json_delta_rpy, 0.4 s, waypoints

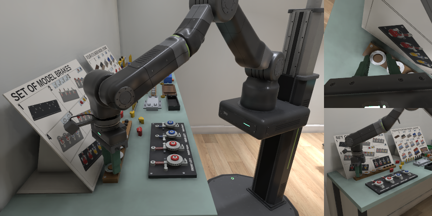R 740 114 35, 0 0 -100, 26 -96 0, 39. Base. Camera 825 612 405, -40 -83 -38, -90 43 0

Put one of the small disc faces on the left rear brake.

{"arm": {"position": {"x": -0.9, "y": -1.8, "z": 12.0}, "rotation": {"roll": 0.1, "pitch": -0.2, "yaw": -0.2}, "grip": 0.26}, "base": {"forward": 0.1, "left": 0.0, "turn_left": 0.0}}
